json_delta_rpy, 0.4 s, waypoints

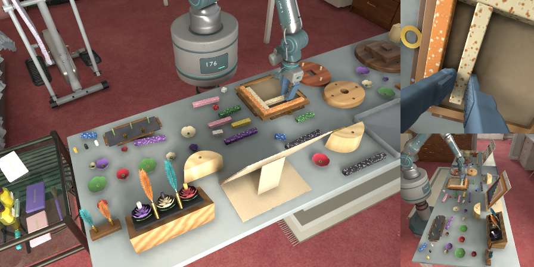R 505 191 21, 2 1 -100, -99 -14 -2, 18. Base. Camera 1384 -395 860, -67 15 -73, 27 96 -5

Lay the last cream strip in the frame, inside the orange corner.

{"arm": {"position": {"x": 0.0, "y": -0.2, "z": 0.2}, "rotation": {"roll": 0.0, "pitch": 0.3, "yaw": 0.5}, "grip": 0.37}, "base": {"forward": 0.0, "left": -0.1, "turn_left": 0.0}}
